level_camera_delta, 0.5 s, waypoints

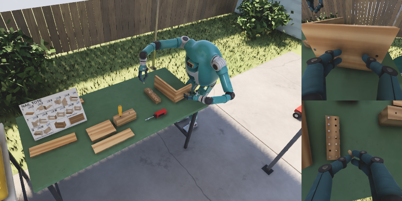R -13 1181 1544, 3 92 -40, -80 -21 -56, 0, tips 0 -9 145, 12 8 147, -12 5 145. L 418 1284 1490, -71 25 66, 69 4 73, 49, tips 0 34 145, 12 -32 147, -12 -32 147. Base. Camera 1359, 3 68 73, 100 -5 0

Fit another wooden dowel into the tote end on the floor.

R611461512474502478500t500502499i500497499m500499500 L500500500500500500501t500500500i500500500m500500500 B500500500
